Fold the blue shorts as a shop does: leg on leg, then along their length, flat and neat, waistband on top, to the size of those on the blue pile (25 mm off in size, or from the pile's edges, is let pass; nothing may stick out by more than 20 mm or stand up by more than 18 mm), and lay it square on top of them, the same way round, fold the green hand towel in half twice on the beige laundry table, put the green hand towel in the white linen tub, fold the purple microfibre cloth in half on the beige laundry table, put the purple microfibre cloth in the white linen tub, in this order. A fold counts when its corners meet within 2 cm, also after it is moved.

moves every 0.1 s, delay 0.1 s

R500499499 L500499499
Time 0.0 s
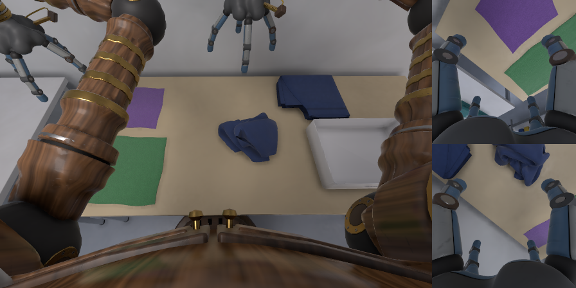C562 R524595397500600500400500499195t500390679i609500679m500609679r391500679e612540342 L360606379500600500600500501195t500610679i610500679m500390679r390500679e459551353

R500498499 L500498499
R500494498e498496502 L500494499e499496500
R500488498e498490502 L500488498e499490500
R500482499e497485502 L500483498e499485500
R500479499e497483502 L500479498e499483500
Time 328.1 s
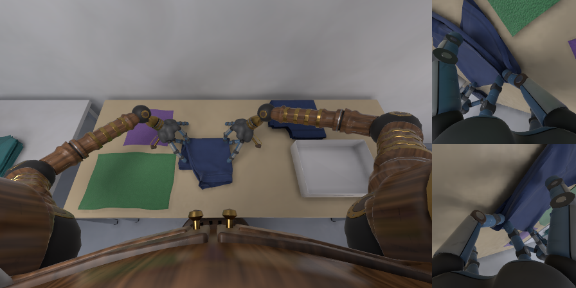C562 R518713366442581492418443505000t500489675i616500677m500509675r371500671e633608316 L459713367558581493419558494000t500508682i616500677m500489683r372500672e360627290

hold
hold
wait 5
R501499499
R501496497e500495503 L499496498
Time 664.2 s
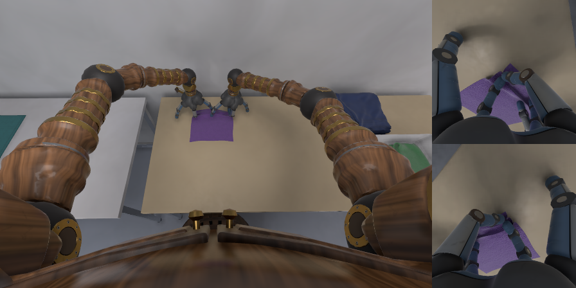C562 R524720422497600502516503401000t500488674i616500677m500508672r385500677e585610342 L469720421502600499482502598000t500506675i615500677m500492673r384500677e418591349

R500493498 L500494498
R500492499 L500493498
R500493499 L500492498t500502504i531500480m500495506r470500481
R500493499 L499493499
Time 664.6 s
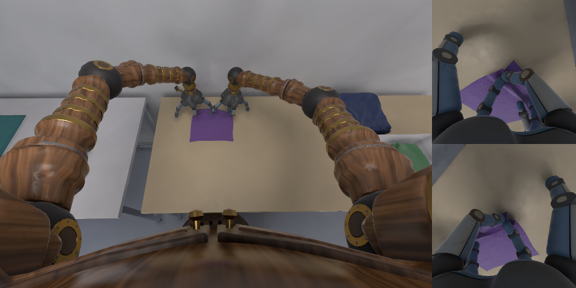C562 R524717422497600502516503401000t500488674i616500677m500508672r385500677e586609342 L469717421502600499483502598000t500506675i615500677m500492674r384500677e417589350

R500494499 L499494499t500499503m500498504
Lt500496501m500504501
L500498499t500494501m500506500
Lt500495500m500507500
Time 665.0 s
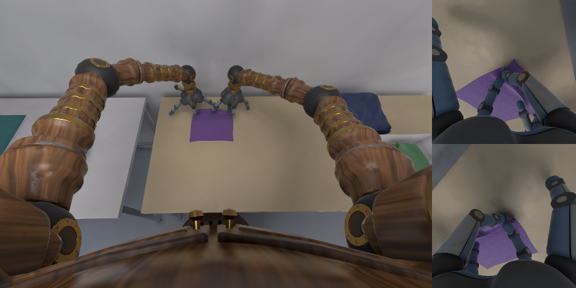C562 R524715422497600502516503401000t500488674i616500677m500508672r385500677e587608343 L469715421502600499483502598000t500506680i645500658m500488680r355500658e416588350

Lm500509500
Lt500494497m500511497
Lt500487494i495500504m500516489r503500503
Lt500481490i493500506m500523483r507500506
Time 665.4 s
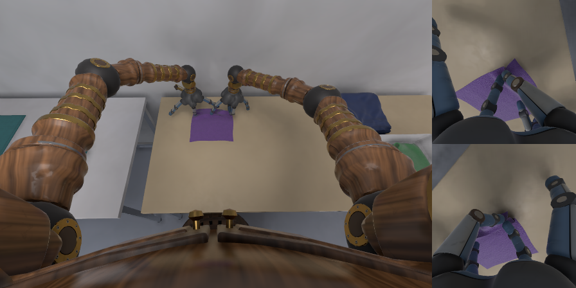C562 R524715422497600502516503401000t500488674i616500677m500508672r385500677e587608343 L469715421502600499483502598000t500506682i646500657m500491683r354500658e416588350

Lt500479489i492500506m500525482r507500506
Li492500506r508500506
Li492500506r508500506
Lt500482490i492500505r508500506
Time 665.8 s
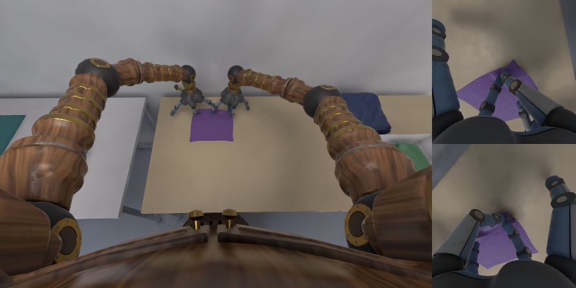C562 R524715422497600502516503401000t500488674i616500677m500508672r385500677e587608343 L469715421502600499483502598000t500503681i637500664m500490682r362500664e416588350

Li492500505r508500505
Li492500505r507500505
Li492500505r505500503
Li491500505r504500502
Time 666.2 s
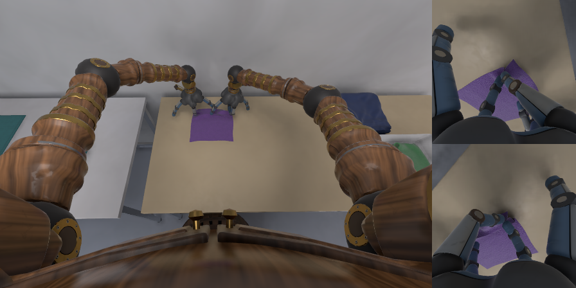C562 R524715422497600502516503401000t500488674i616500677m500508672r385500677e587608343 L469715421502600499483502598000t500503680i627500671m500489682r372500671e416588350

Li492500504r501500500
Li494500503r502500501
Li496500502r504500502
hold
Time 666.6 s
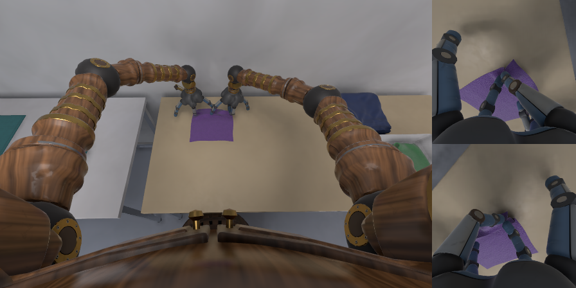C562 R524715422497600502516503401000t500488674i616500677m500508672r385500677e587608343 L469715421502600499483502598000t500503680i618500676m500490682r375500673e416588350

Lr504500502
Lr503500501
Lr503500501
Lr503500501
Lr503500501
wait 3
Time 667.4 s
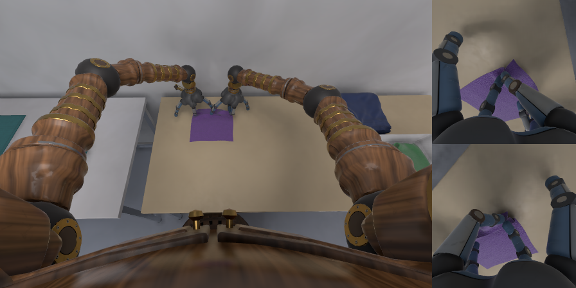C562 R524715422497600502516503401000t500488674i616500677m500508672r385500677e587608343 L469715421502600499483502598000t500503681i616500677m500490682r384500677e416588350

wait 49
L500498498500500501500
L499497498t500486492i505500497m500523486r494500498
Lt500497496i517500491m500511492r482500490
Lt500509499i517500490m500497497r478500486
Lt500512499i520500487m500494497r480500486
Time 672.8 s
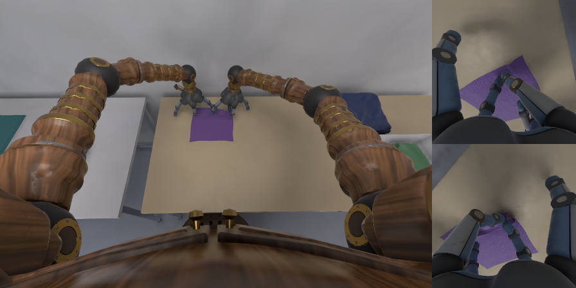C562 R524715422497600502516503401000t500488674i616500677m500508672r385500677e587608343 L468715421501600499483502598000t500504681i622500674m500490681r377500674e416587350

Lt500510499i516500488r486500490
Li511500491r492500494
Lm500498501r496500497
hold
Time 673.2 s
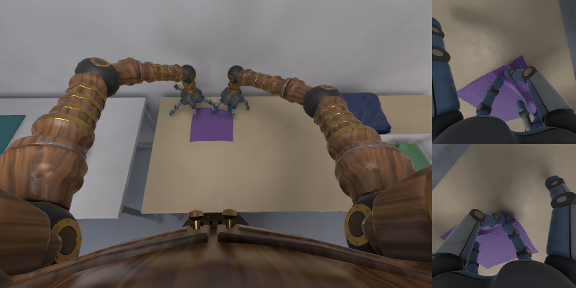C562 R524715422497600502516503401000t500488674i616500677m500508672r385500677e587608343 L469715421501600499483502598011t500516679i644500660m500485678r355500659e416587350

Lt500503500m500497500
hold
L500500499
L500501499t500504500m500496500
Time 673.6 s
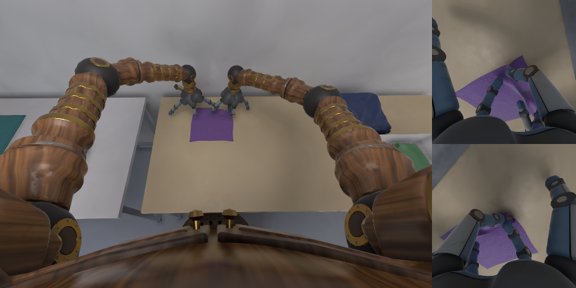C562 R524715422497600502516503401000t500488674i616500677m500508672r385500677e587608343 L469715421501600499483502598016t500518679i646500658m500482678r355500658e416587350

L500502498t500503500
L500504498t500504500m500496501
L500505499t500502500
L500506499
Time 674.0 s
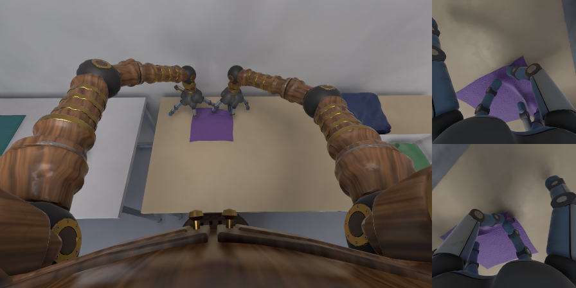C562 R524715422497600502516503401000t500488674i616500677m500508672r385500677e587608343 L468716421501600498483502598024t500522679i646500658m500479678r355500658e417589350

L500506499m500499500
L500506498
L500504498
L500502498
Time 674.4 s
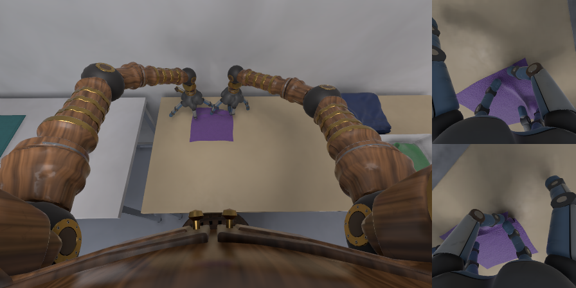C562 R524715422497600502516503401000t500488674i616500677m500508672r385500677e587608343 L468719421501600498483502598026t500522678i646500658m500477679r355500658e418591349

hold
Lt500502501
L500502498500500500500
hold
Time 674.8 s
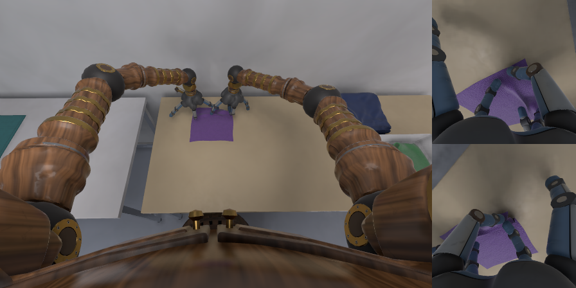C562 R524715422497600502516503401000t500488674i616500677m500508672r385500677e587608343 L468720421501600499483501598025t500522678i646500658m500477679r355500658e418591349

hold
L500498498t500506502m500497500
L500495499t500507502m500496500
L500492503t500509501m500494500
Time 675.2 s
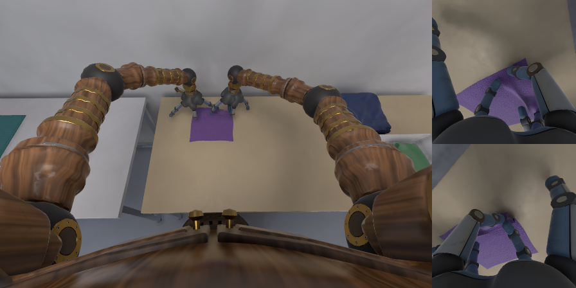C562 R524715422497600502516503401000t500488674i616500677m500508672r385500677e587608343 L468719421501600499483501598030t500525679i646500658m500476679r355500658e418591349

L500491505t500503500m500497500
L500493507t500503499m500495500
L500497508t500501499m500497500
L500501507t500503499m500495500
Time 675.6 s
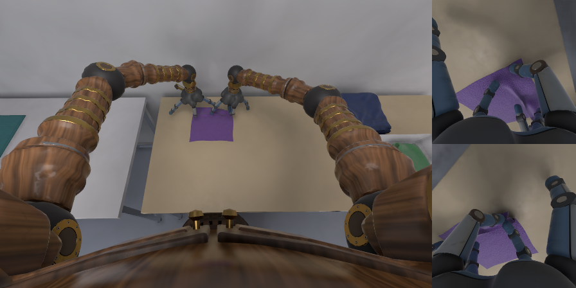C562 R524715422497600502516503401000t500488674i616500677m500508672r385500677e587608343 L469717424501600499483501598041t500531679i646500658m500471679r355500658e419591349

L499503506t500502500
L500504503
L500505500e515508500
L500505499
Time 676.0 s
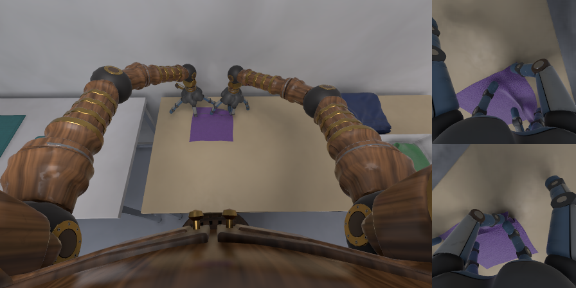C562 R524715422497600502516503401000t500488674i616500677m500508672r385500677e587608343 L469719427501600498483502598047t500533679i646500658m500467679r355500658e423594349

L499502499
L500502498
Lt500502501
hold
